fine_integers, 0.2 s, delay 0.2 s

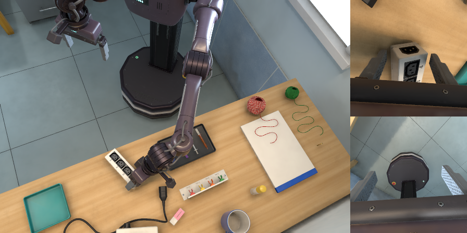R 510 -49 330, 0 0 -100, 0 -100 0, 110. L 782 222 35, 35 -28 -89, 81 -38 44, 72. Camera 896 320 995, -39 -6 -92, -35 93 9
50953,-4904,33028,31399,4,-12,11000,78245,22155,3487,22892,14229,2192,7245

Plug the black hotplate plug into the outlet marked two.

50971,-4937,33017,31415,-9,5,11000,78300,22164,4640,22885,14257,2210,7245
